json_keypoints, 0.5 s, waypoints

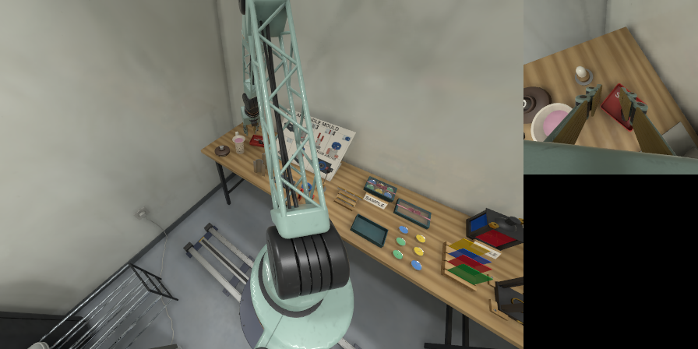R 712 -622 877, 35 -31 -89, -59 -81 5, 46. Camera 27 148 1587, 40 -52 -75, -79 -61 0
{"arm": {"points": [669.9, -584.9, 983.2, 731.2, -595.0, 875.4, 692.8, -648.2, 878.5]}}

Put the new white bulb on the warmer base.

{"arm": {"points": [816.0, -588.5, 1004.5, 841.1, -567.3, 884.5, 791.7, -610.6, 884.5]}}
